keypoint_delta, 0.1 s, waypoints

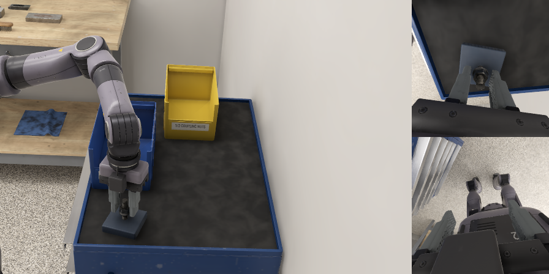R -484 613 889, 0 100 0, -68 0 -73, 94. L -123 803 900, 0 100 -1, 96 0 -26, 33. Camera 858, 4 55 83, 100 -7 0

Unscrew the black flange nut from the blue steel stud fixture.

R500500500 L500499500496500489504500511
